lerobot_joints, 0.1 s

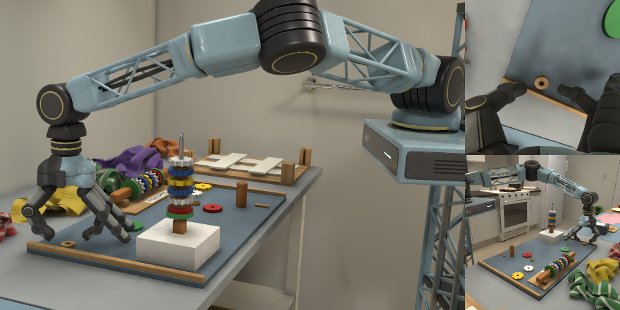R joints -48 76 -63 74 68 69 154, 843 228 820, 0 0 -100, -99 -12 0, 55, tips 0 -40 163, 30 123 159, 0 38 165, -30 119 162. Torso joints 509. Camera 495 1294 1243, 1 -98 -22, -100 -2 4
{"j1.pos": -47.5, "j2.pos": 76.2, "j3.pos": -62.9, "j4.pos": 74.4, "j5.pos": 67.9, "j6.pos": 68.7, "j7.pos": 153.9, "grip.pos": 36, "thumb_x.pos": 0.0, "thumb_y.pos": -40.2, "thumb_z.pos": 163.4, "index_x.pos": 30.3, "index_y.pos": 123.0, "index_z.pos": 158.6, "middle_x.pos": 0.0, "middle_y.pos": 37.9, "middle_z.pos": 165.4, "ring_x.pos": -30.3, "ring_y.pos": 119.3, "ring_z.pos": 161.8, "t1.pos": 508.9}

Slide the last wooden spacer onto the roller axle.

{"j1.pos": -47.6, "j2.pos": 76.4, "j3.pos": -63.1, "j4.pos": 74.4, "j5.pos": 68.1, "j6.pos": 68.8, "j7.pos": 156.1, "grip.pos": 33, "thumb_x.pos": 0.0, "thumb_y.pos": -36.7, "thumb_z.pos": 159.4, "index_x.pos": 30.3, "index_y.pos": 125.4, "index_z.pos": 156.2, "middle_x.pos": 0.0, "middle_y.pos": 34.4, "middle_z.pos": 161.4, "ring_x.pos": -30.3, "ring_y.pos": 124.0, "ring_z.pos": 158.0, "t1.pos": 508.8}
